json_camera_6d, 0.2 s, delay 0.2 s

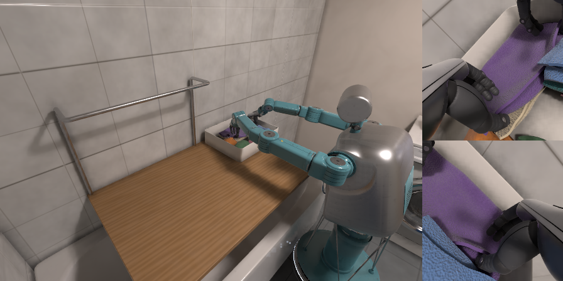R 297 -106 1534, -1 85 53, -67 -40 62, 37, tips 15 21 124, 21 73 125, 4 73 126. L 166 -42 1429, 11 80 59, 32 53 -78, 36, tips 15 -21 124, 21 -72 125, 5 -73 125. Base. Camera 762, -1 -86 -51
{"right": {"position": [0.297, -0.106, 1.534], "rotation": [-0.742, 0.351, -0.570, -0.670, -0.403, 0.624], "gripper": 0.037, "thumb": [0.015, 0.021, 0.124], "index": [0.021, 0.073, 0.125], "middle": [0.004, 0.073, 0.126]}, "left": {"position": [0.166, -0.042, 1.429], "rotation": [0.941, -0.278, 0.195, 0.320, 0.534, -0.783], "gripper": 0.036, "thumb": [0.015, -0.021, 0.124], "index": [0.021, -0.072, 0.125], "middle": [0.005, -0.073, 0.125]}, "base": [0.000, 0.000, 0.000]}

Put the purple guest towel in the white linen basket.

{"right": {"position": [0.298, -0.132, 1.517], "rotation": [-0.743, 0.351, -0.571, -0.670, -0.409, 0.620], "gripper": 0.037, "thumb": [0.015, 0.021, 0.124], "index": [0.021, 0.073, 0.126], "middle": [0.004, 0.073, 0.125]}, "left": {"position": [0.167, -0.068, 1.412], "rotation": [0.941, -0.275, 0.197, 0.320, 0.540, -0.778], "gripper": 0.036, "thumb": [0.015, -0.021, 0.125], "index": [0.021, -0.073, 0.125], "middle": [0.004, -0.073, 0.125]}, "base": [0.000, 0.000, 0.000]}
